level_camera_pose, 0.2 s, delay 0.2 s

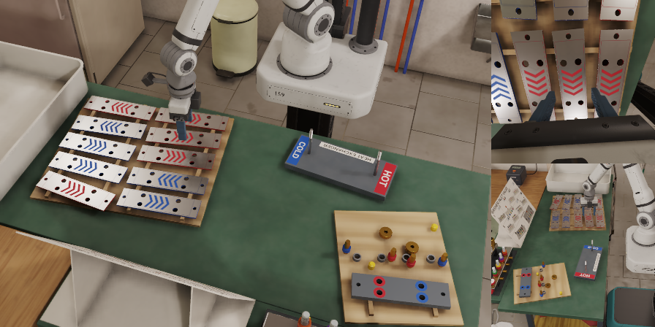R -161 1092 1141, 0 100 -1, 14 1 99, 63. Base. Camera 1156, 0 74 68, 100 0 0
R460773535500600499514501599063 B500500500

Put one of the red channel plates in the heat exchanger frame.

R460780535
